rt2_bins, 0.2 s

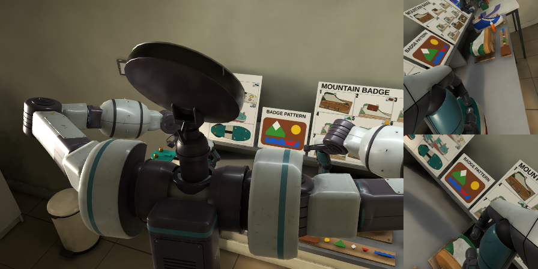R 508 -299 291, 1 -1 -100, 99 17 1, 9, tips 24 38 133, 26 79 135, 8 55 93. L 573 152 208, -1 0 -100, -33 94 0, 8, tips 25 -38 133, 27 -76 135, 9 -56 86. Base. Camera -634 -244 1216, 79 26 -56, 24 -96 -10

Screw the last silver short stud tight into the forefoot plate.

0 128 128 128 128 128 128 235 128 128 128 128 128 128 128 128 128 128 128 128 128 128 128 255 127 123 127 129 133 127 128 128 128 128 128 128
